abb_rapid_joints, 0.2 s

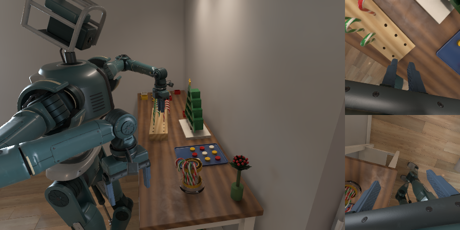R joints 113 90 -109 134 -87 92 -86, 301 -344 240, 0 0 -100, -77 -64 0, 96. L joints 115 91 -122 128 -94 86 -106, 310 373 190, -2 0 -100, 60 -80 -1, 22. Torso joints 476. Base. Camera 458 -819 679, -6 91 -40, 100 6 -3
T_ROB_R: MoveAbsJ [113.0,89.7,-109.2,133.8,-87.4,92.4,-85.8], vmax, fine, tool0;
T_ROB_R: g_MoveTo 96.1;
T_ROB_L: MoveAbsJ [114.9,90.7,-121.9,127.9,-93.6,85.8,-105.7], vmax, fine, tool0;
T_ROB_L: g_MoveTo 21.9;
Set_torso [476.5];
Set_base [0.0,0.0,0.0];

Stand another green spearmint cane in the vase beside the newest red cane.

T_ROB_R: MoveAbsJ [113.0,89.7,-109.2,133.8,-87.5,92.4,-85.8], vmax, fine, tool0;
T_ROB_L: MoveAbsJ [114.0,99.0,-119.2,123.1,-95.5,89.3,-138.5], vmax, fine, tool0;
